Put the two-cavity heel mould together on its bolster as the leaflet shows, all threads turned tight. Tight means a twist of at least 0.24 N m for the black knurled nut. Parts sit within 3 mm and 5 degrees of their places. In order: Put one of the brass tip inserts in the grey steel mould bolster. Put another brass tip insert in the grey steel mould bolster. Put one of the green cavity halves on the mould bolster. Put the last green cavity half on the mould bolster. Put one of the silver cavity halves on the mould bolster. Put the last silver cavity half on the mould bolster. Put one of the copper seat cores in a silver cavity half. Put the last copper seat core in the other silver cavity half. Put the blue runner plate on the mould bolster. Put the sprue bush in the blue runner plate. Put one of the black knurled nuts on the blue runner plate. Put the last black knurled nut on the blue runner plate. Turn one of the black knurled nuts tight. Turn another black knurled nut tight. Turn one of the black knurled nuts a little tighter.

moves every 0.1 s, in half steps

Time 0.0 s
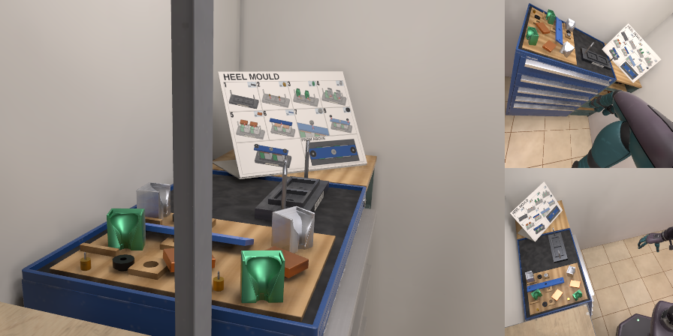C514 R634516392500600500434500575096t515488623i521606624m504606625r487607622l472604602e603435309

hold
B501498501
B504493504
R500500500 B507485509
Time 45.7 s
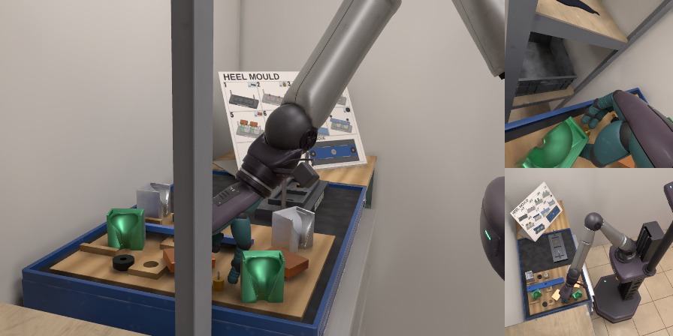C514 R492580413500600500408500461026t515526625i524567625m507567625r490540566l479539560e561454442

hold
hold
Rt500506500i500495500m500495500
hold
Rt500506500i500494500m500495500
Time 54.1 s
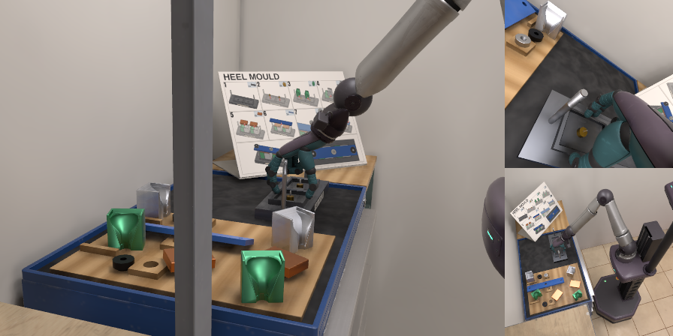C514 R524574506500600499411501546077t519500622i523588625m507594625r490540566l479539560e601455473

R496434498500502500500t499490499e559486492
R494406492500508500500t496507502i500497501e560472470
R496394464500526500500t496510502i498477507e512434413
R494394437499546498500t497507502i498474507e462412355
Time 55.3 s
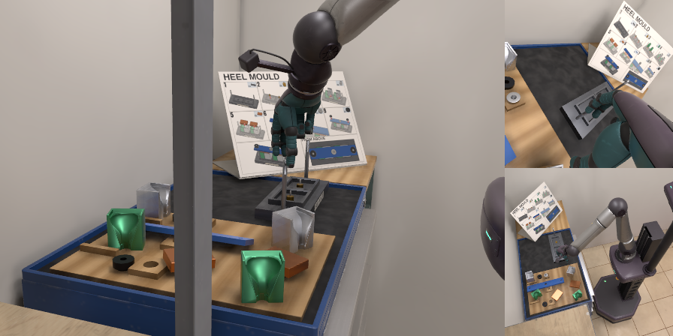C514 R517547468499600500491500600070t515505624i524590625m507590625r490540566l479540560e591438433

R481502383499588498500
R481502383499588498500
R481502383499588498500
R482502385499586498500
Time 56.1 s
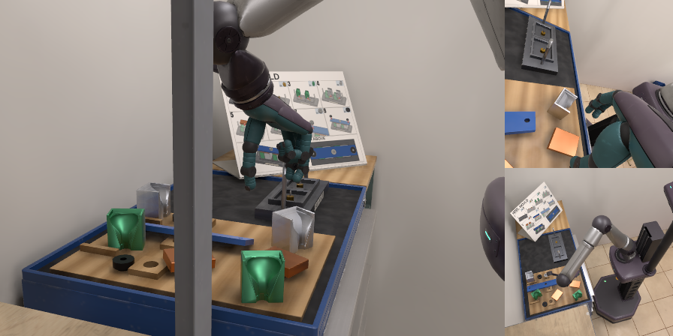C514 R510547429499600501581500558070t515504624i524590625m507590625r490540566l479540560e563449429

R489510421497560499500e454526463
R490514430497554499500e464518428
R490524434497552499500e470516388
R489532433497550499500e472526363
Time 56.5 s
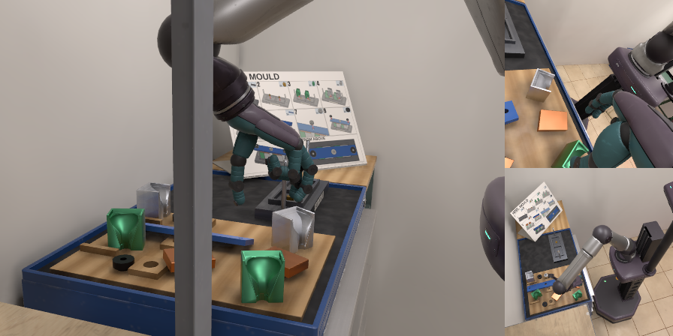C514 R508550416501600500596499528070t515504624i524590625m507590625r490540566l479540560e557452417

R488540438498546501500e475536363
R490548456499534503500e475540397
R496552476499520503500e476536434
R500538493e484524468
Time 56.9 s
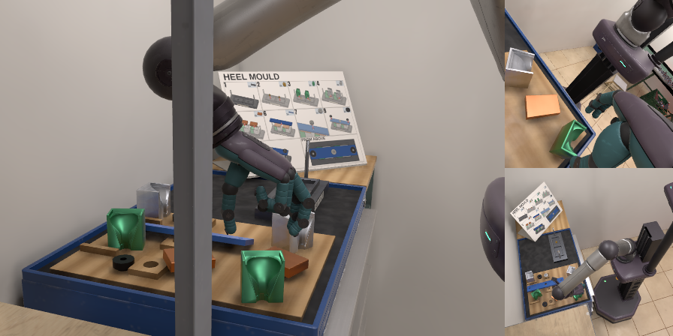C514 R506558408500600500600500510070t515504624i524590625m507590625r490540566l479540560e552458398

R503520501500504500500
R504504502
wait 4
R504498502
hold
hold
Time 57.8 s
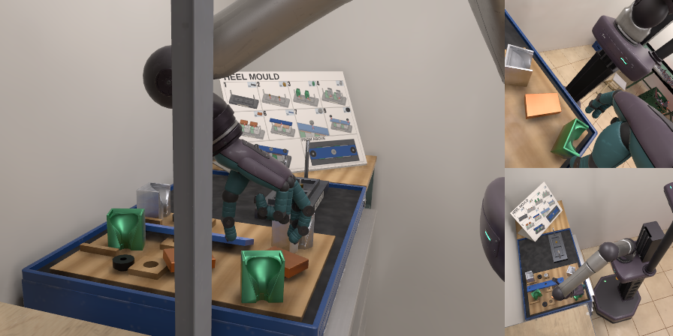C514 R507560408500600500600500508070t515504624i524590625m507590625r490540566l479540560e551460396

R502502503
R504520502e491510487
R504540502e485522474
R506550501e483532463
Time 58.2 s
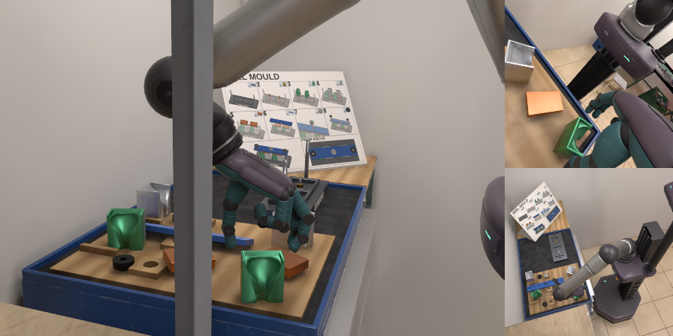C514 R507563408500600500600500508070t515504624i524590625m507590625r490540566l479540560e550461395

R504548502e483534463
R504532502e490524473
hold
hold
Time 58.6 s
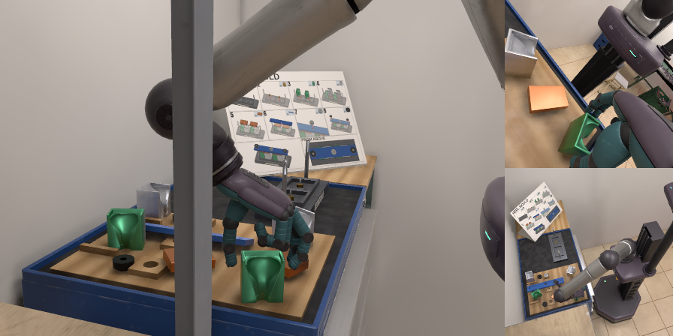C514 R507570409500600500600500508070t515504624i524590625m507590625r490540566l479540560e548466390

hold
Rt500506500i500494500m500495500
hold
Ri500494500m500495500
Rt500505500i500495500m500495500
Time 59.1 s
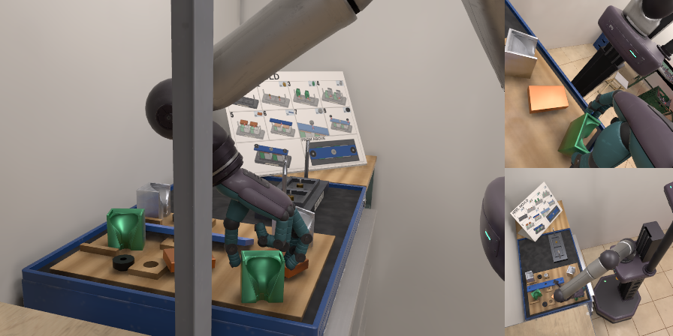C514 R507570408500600500600500508060t515509624i524584625m507585625r490540566l479540560e548466390

Rt500505500i500495500m500495500
Rt500499500i500495500m500495500
Rt500505500i500497500m500498500
Rt501519498i499492499m499493498r500500498l500500498
Rt502532494i499487498m499488497r500500497
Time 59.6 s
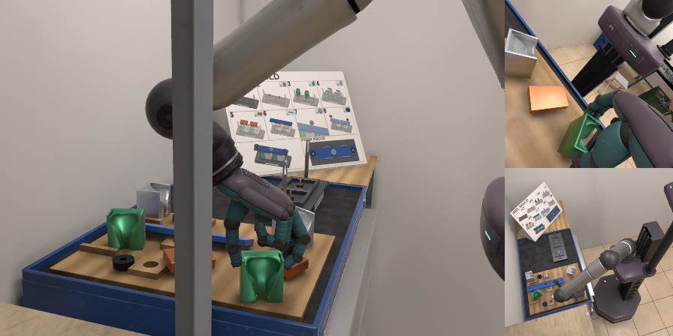C514 R507570408500600500600500508054t515512624i524580625m506581625r490540565l479540559e548466390

Rt503534492i499484497m499485496r500500497l501500497
R503494501t503535492i499482497m500483496r500500497
R503474501r500500497l501501498
R503448501r500500497l500500498
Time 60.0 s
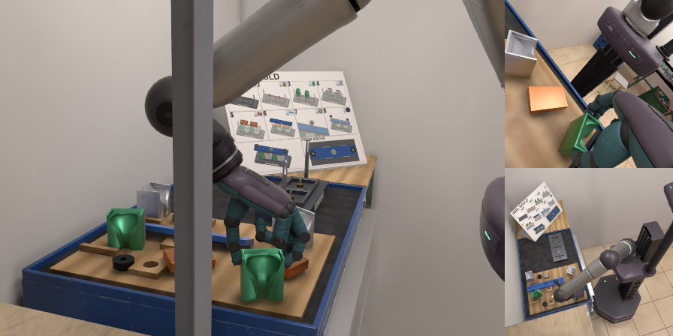C514 R507568408500600500600500508052t515513624i524580625m507580625r490540561l479540556e549465390

R502422503501498502500r500500497l500500498
R506404508501494502500
R508390526500482500500r500501497l500501498
R513386549500468500500
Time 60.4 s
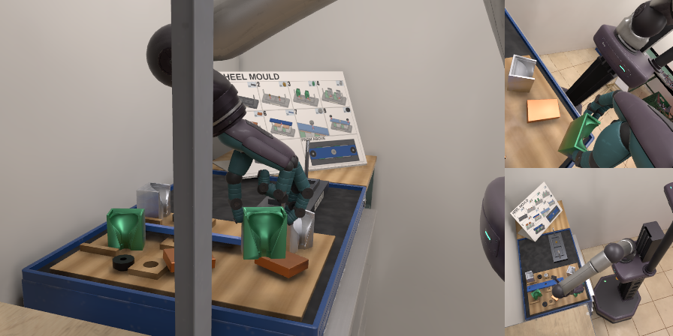C514 R507552411500600500599500515052t515513625i524580625m507580625r490540558l479540553e555458391

R520400581500448500500
R525420603500432500500r500501499l500501498
R528444618500422500500
R527462624502418499500
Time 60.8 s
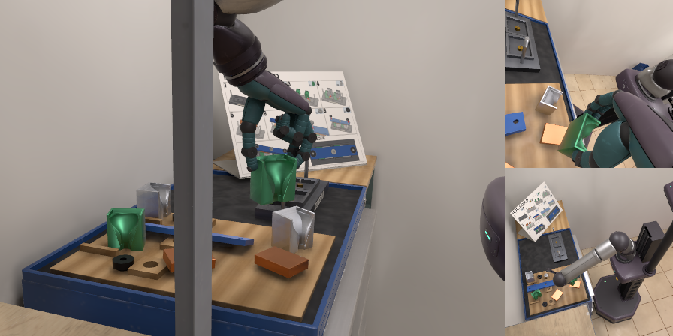C514 R511539428499600499585501552052t515513625i524580625m507580625r490541557l478542551e565449396

R529480627502416499500t503535491m499484496r499501499
R529490627502414499500
R529496627503414501500
R529498627503414501500
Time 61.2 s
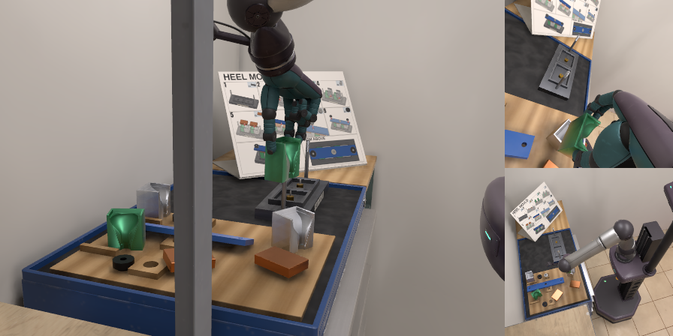C514 R515537450500600499549501587052t515513624i524580625m506580625r490542556l478542551e576442403

R529500627501414502500
R529500627501414502500
R529500627501414502500
R529498624501416502500
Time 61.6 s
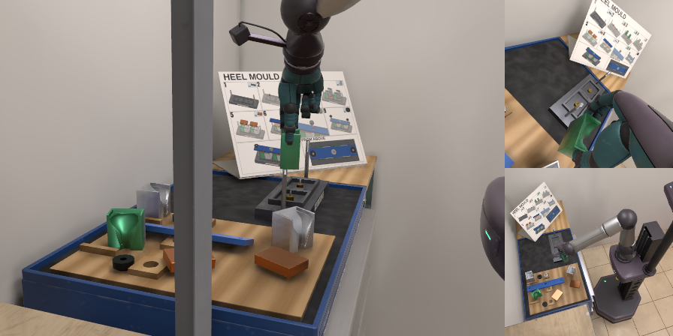C514 R519537472500600499499501600052t515513624i524580625m506580625r490542556l478542551e587437411

R527498617501420502500
R524498609501426502500
R522498598501432502500
R521498587502442503500
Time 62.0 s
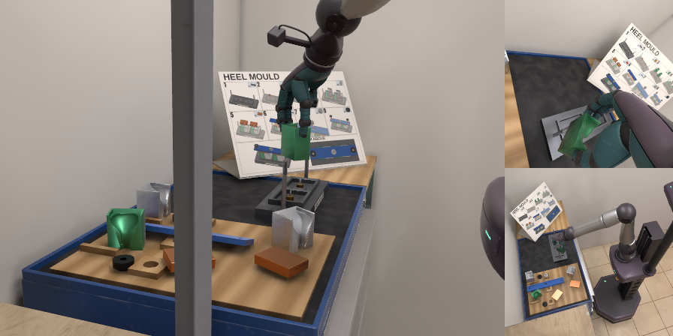C514 R523538491501600498456502590052t515513624i524580625m506580625r490542556l478542551e592436419

R518496579502450503500
R517496573502454503500
R517502573502454503500e512508569
R517508573501452502500e513512578
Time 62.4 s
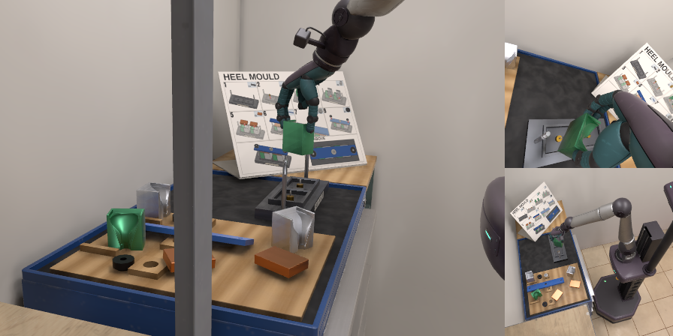C514 R525538503501600499433501574052t515513624i524580625m506580625r490542556l478542551e594436429

R517512573501450502500e513516585
R517520577501446502500
R521538589501438502500
R522562591501438504500
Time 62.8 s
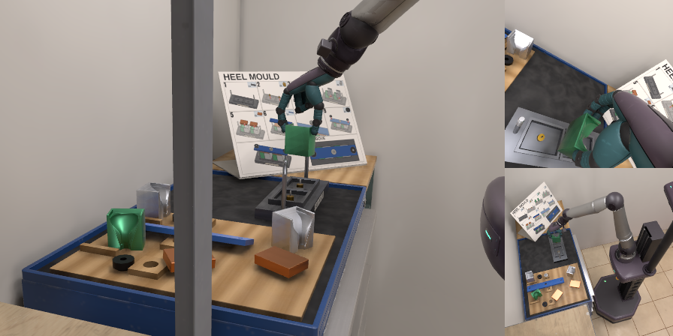C514 R528543518501600500412501548052t515513624i524580625m506580625r490542556l478542551e596440446

R518584574501452504500
R513592544499470503500
R507584517501484502500
R504564502
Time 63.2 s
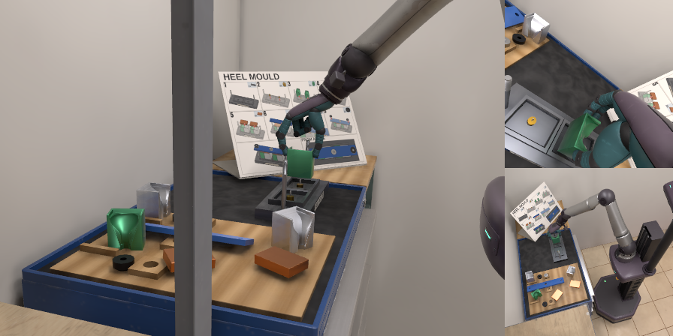C514 R529559526500600499405500531052t515513624i524580625m506580625r490542556l478542551e599450467

hold
R502512496
hold
hold
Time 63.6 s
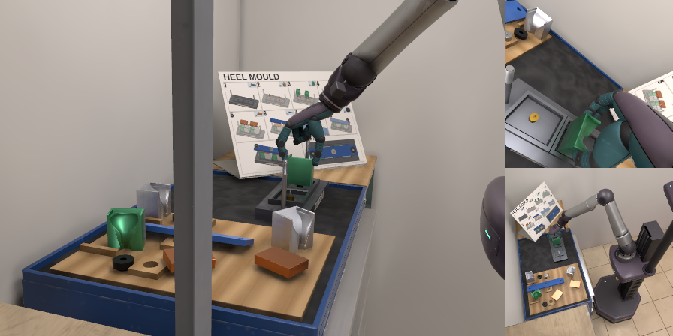C514 R529562526499600500405500530052t515513624i524580625m506580625r490542556l478542551e600453470

R501498497
hold
hold
R499496496
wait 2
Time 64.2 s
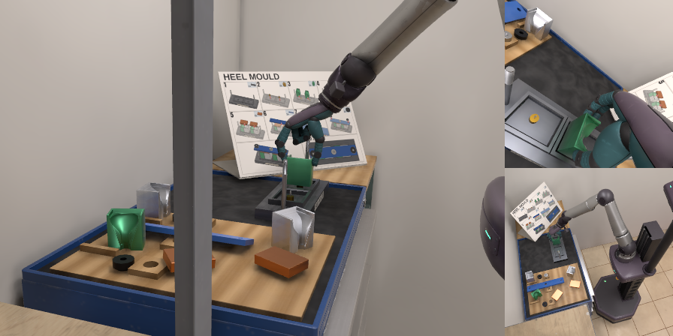C514 R529562526499600500405500530052t515513624i524580625m506580625r490542556l478542551e600453470

hold
R500498493508500497500
R497500488514500496500
R497502485516500495500
R498504489512500497500
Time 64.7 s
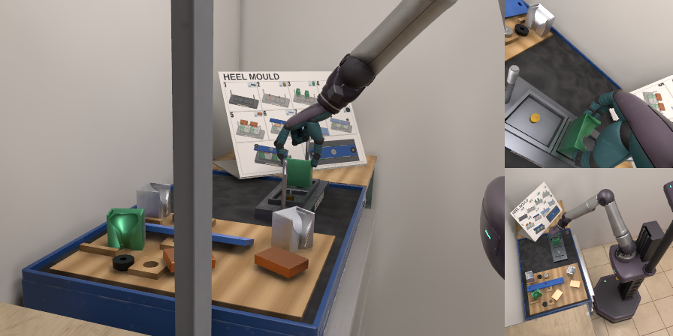C514 R529562525501600505405500530052t515513624i524580625m506580625r490542556l478542551e599451468

R500504493
R501502494
R502504496498500501500
R503504501494500502500
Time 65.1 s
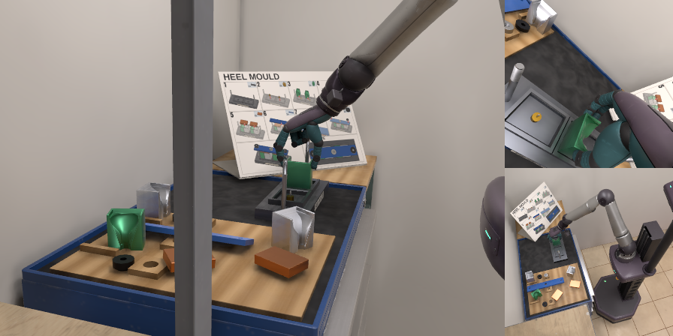C514 R528563524502600508405499530052t515513624i524580625m506580625r490542556l478542551e599451468

R503508505491500504500
R506510508488500503500
R506510508491500504500
R505506504492500503500
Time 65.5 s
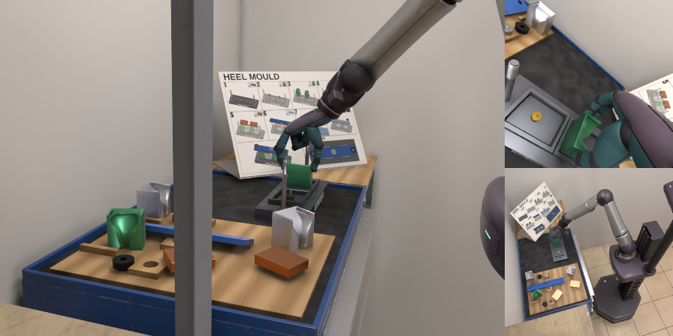C514 R529565525500600502405500530052t515513624i524580625m506580625r490542556l478542551e600454471

hold
hold
hold
R501500497t502526495i498486499m500488498r500501500
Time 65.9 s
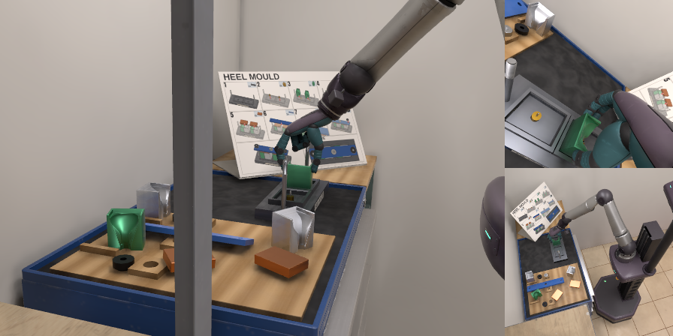C514 R529566526500600500405499530052t515513624i524580625m506580625r490542556l478542551e600455472

Rt501509499i499495499m500496499
Rt500499500i500501500m500501500r500499500
Rt500497500i501503500m500503500r500499500
Rt500495500i501505500m500505500
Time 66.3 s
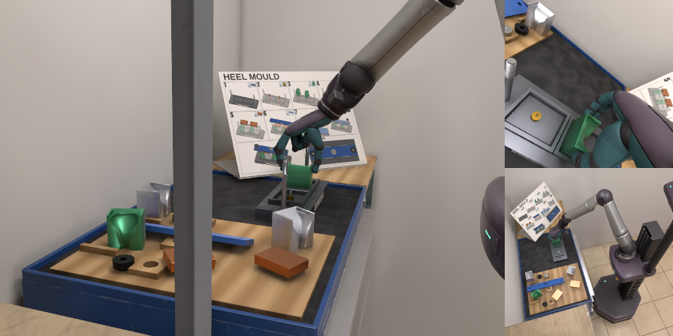C514 R529566525500600500405500530058t515511624i524583625m506583625r490542556l478542551e600455472

Rt500489500i500510500m500511500r500500503l500498504
Rt500492500i500506500m500506500r500499503l500499503
Rt500497500i499502500m500502500r500499507l501498506
R503494498l501499504
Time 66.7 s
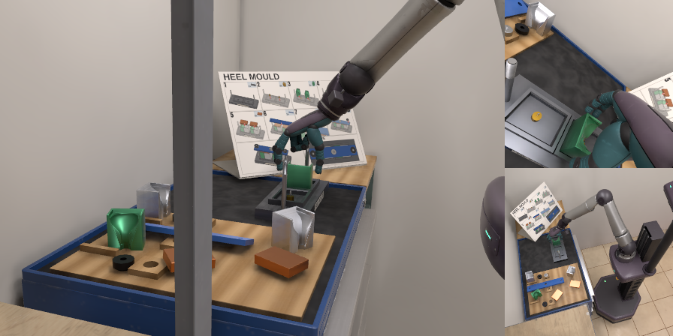C514 R529566525500600500405500530072t515503624i524590625m506590625r490540562l478539556e600455472

R503476498l500500503
R498456494t500501500r500500502l500500502
R475450473503496501500r500500502
R449458448504492499500r500500502
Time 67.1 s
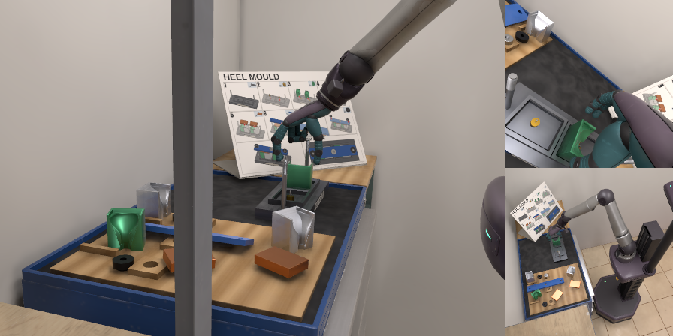C514 R528561524499600501405499530071t515504624i523589625m506590625r490540565l478539559e599452468

R422474422504490499500l501500501
R406486409506488498500
R399494401506488498500
R398498400506486498500
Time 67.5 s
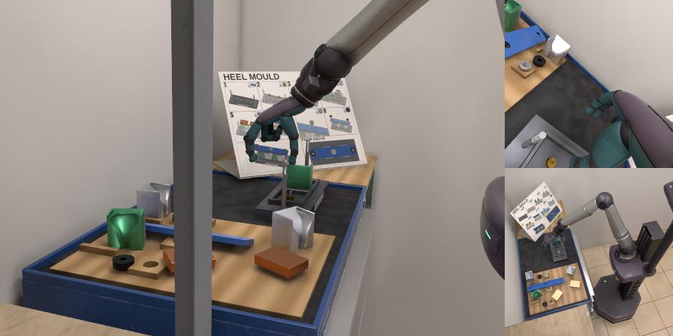C514 R513558510500600504403499523071t515504624i523589625m506590625r490541566l479539559e592449462

R400498399506486498500
R400498399506486498500
R398498400506486498500
R398498400507486500500
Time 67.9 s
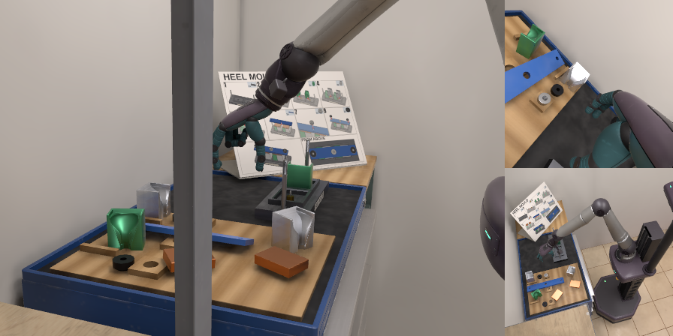C514 R493558490501600508401500514071t515504624i523589625m506590625r490541566l479539559e580448454

R399498401507488500500
R401498400506488501500
R399498401506488501500
R399498401507486500500
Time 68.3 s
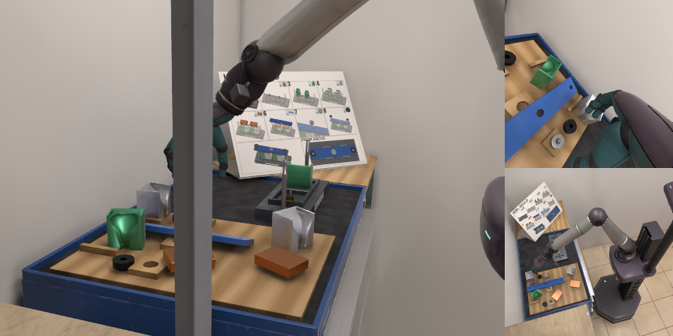C514 R475558473500599512400500506071t515504624i523589625m506590625r490541566l479539559e567450444

R398498400507486500500e425526423
R401498400507486500500
R403498404506488501500
R411500412506488501500
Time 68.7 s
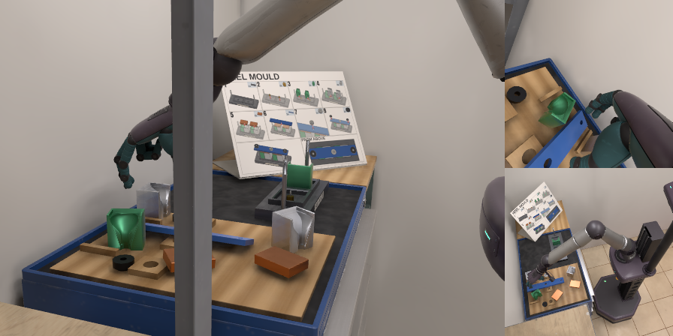C514 R457557456500599515400500498071t515504624i524589625m506590625r490541566l479539559e555455430

R433510434504490499500
R457518457
R480516477
hold
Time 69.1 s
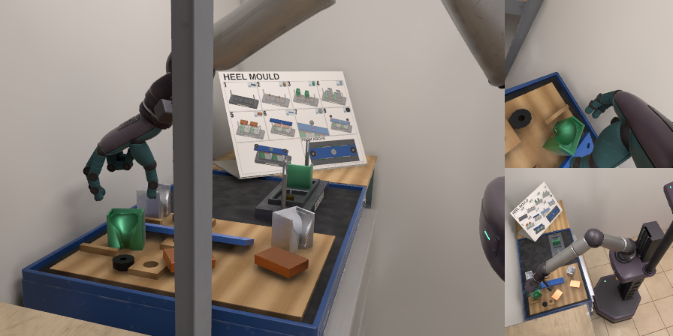C514 R449560448500599517400501495071t515504624i523589625m506590625r490541566l479539559e549460424

R502502499
hold
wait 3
R503498505
R504496507
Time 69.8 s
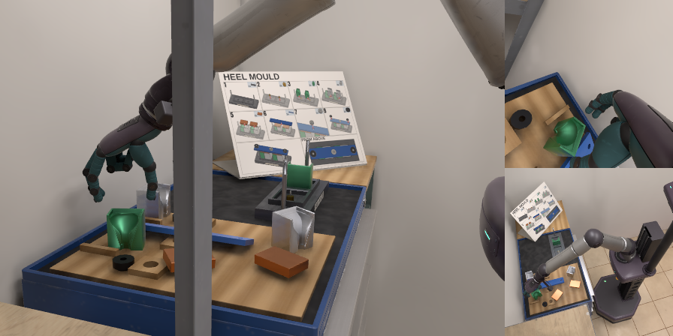C514 R449560448499599517400500495071t515504624i524589625m506590625r490541566l479539559e548460424

hold
hold
hold
R503520501
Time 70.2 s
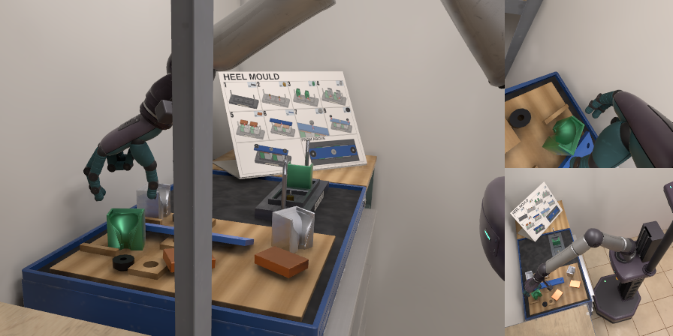C514 R449560448499599517400500495071t515504624i523589625m506590625r490541566l479539559e548460424

R503540501
R503554501
R503550501501500502500
R503534498
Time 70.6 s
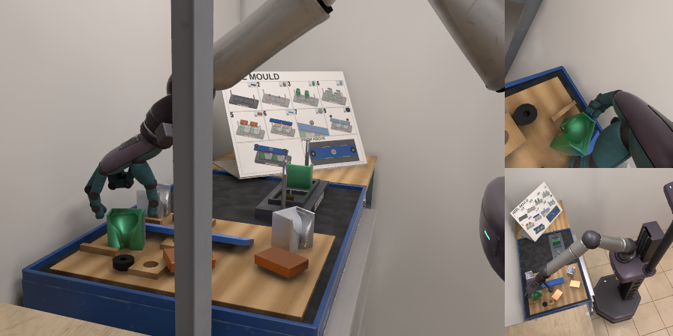C514 R449569448499598517400500495071t515504624i523589625m506590625r490541566l479539559e546464426

hold
R503502501
hold
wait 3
Re493496500
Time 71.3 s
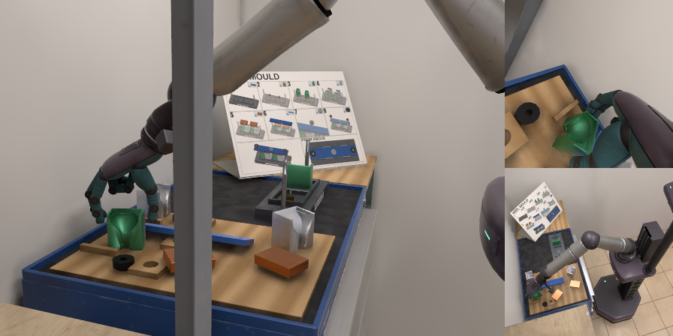C514 R449570448499598518400500495071t515504624i523589625m506590625r490541566l479539559e545464426

R503500501e488492503
Re484488505
Re484486508
Re483484511
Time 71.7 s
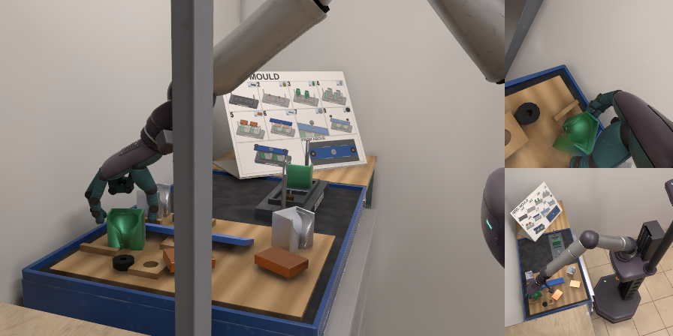C514 R449570448499598518400500495071t515504624i523589625m506590625r490541566l479539559e543462427

Re482482512
Re480480513
Re478480514
Re479480516
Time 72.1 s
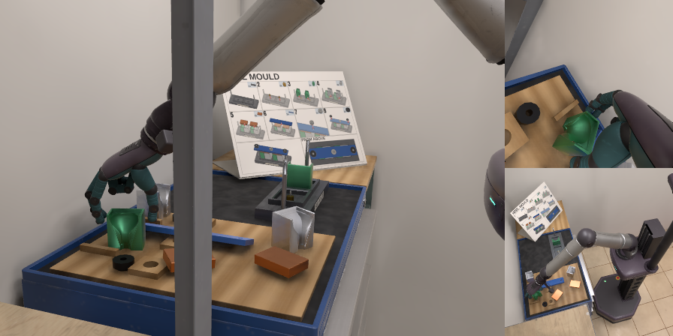C514 R449570448499598518400500495071t515504624i523589625m506590625r490541566l479539559e540458429

Re481482515
Re483484514
Re482484512
Re483486511
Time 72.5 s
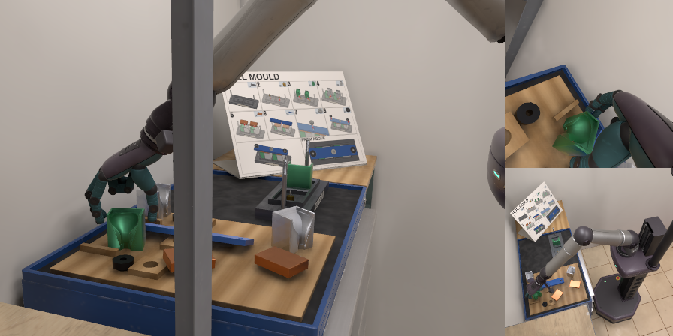C514 R449570448499598518400500495071t515504624i523589625m506590625r490541566l479539559e537455431

Re485488510
R503498501e489492509
Re491492508
R503496501
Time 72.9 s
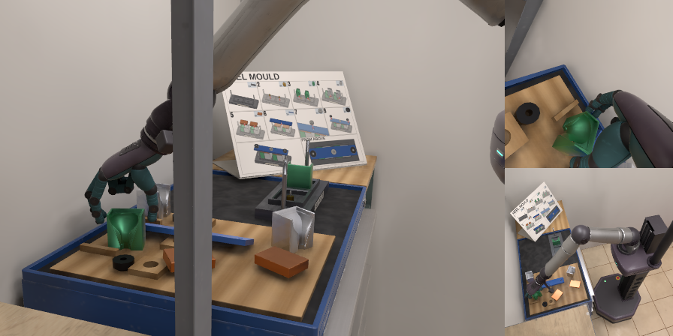C514 R449570448499598518400500495071t515504624i523589625m506590625r490541566l479539559e535453433

hold
hold
hold
Rt500505500i500495500m500495500
hold
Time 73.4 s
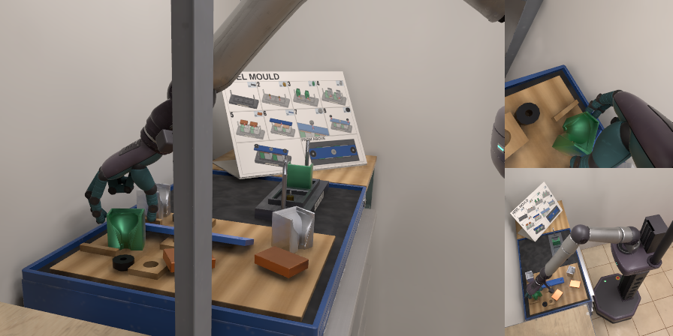C514 R449570448499598518400500495065t515506624i523586625m506587625r490541566l479539559e535452433

Ri500495500m500495500
Rt500504500i500495500m500495500
Rt500504500i500495500m500495500
Rt500504500i500495500m500495500
R504498502t500499500i500501500m500500499
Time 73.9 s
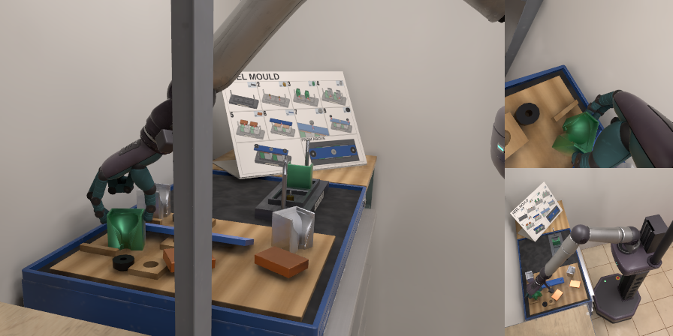C514 R449570448499598518400500495056t515510625i524581625m506581626r490541566l479539559e535452433

Rt501511499i500495500m500495499r500500499l500500499
Rt501524497i499489499m500489498r500500497l500500497
Rt502534492i499483497m499484496
R503486501t502532493m499484496r500500497l501500497
R503464501t502534492i499481497m499482496r500500497l501501498
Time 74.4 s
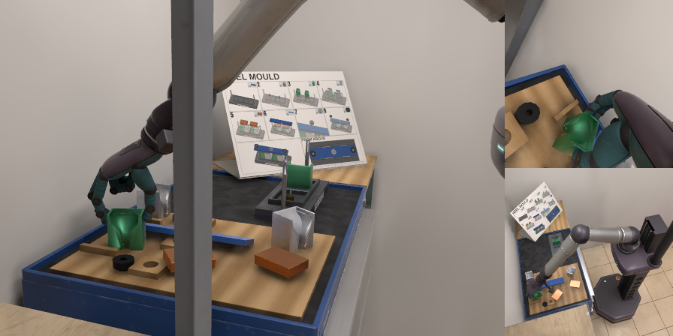C514 R449570448499598518400500495052t515513624i524580625m506580625r490540563l479539556e535452433

R501436502t502533492l501501498
R503416501r500500497l500500498
R503402501
R503398501i498482497r500501497l500500498
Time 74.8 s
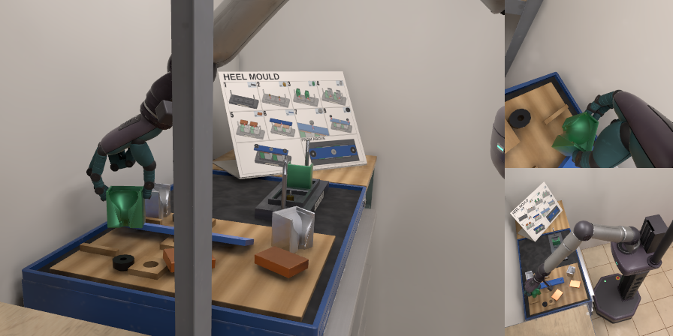C514 R449560448499598518400500495052t515513625i524580625m506580625r490540560l479540554e539444430

R505398504500502500500
R510402508500510500500
R522416515499526498500r500501498l500501499
R540440529497552499500
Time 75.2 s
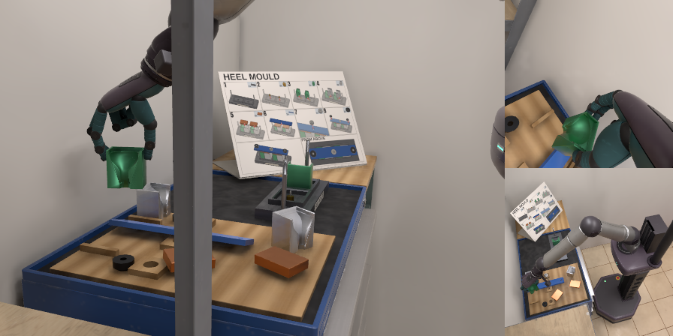C514 R450543449499598518400499498052t515513625i523580625m506580625r490541558l479540552e545435423

R554466539496572501500
R561482546495584503500r499501499l500501499
R564490549496588505500
R565494551497590502500
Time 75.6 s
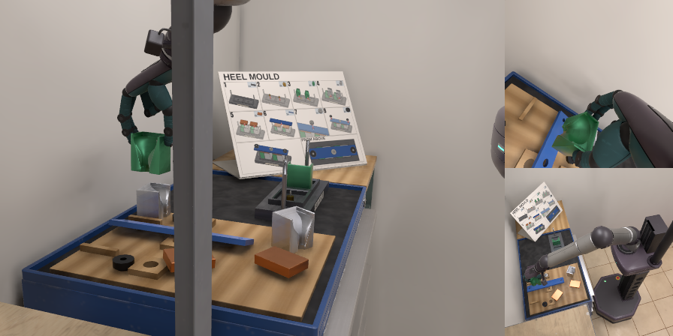C514 R460538456506599512411500545052t515513625i523580625m506580625r490543556l478542551e545436402

R565494551498590501500
R565494551500590500500
R565494551501590497500
R565496551499590496500e465590451
